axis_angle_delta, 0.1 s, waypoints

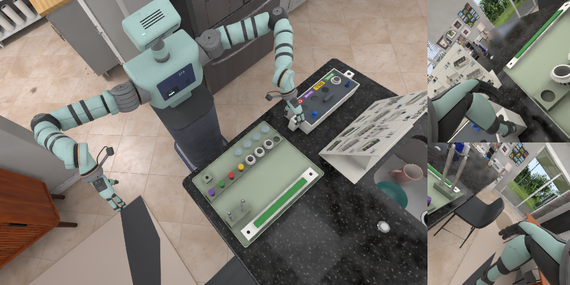R 415 -439 1189, 0 0 -100, 98 -18 0, 81, tips 13 -10 103, 18 89 104, 3 90 105. L 531 315 1034, 1 0 -100, -100 -7 -1, 52, tips 12 -7 105, 20 -72 105, 6 -72 105. Base. Camera 795 -179 1904, -41 15 -90, 59 80 -13

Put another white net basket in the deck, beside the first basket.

right position: 0.0 0.0 0.0; rotation: -0.23 -0.06 0.97 0.5
left position: 0.5 -7.8 -1.0; rotation: -0.18 0.05 -0.98 1.7; gripper: 5.3; thumb: 0.0 0.0 0.0; index: 0.1 0.0 0.0; middle: 0.0 0.0 0.0
base: 0.0 0.0 0.0
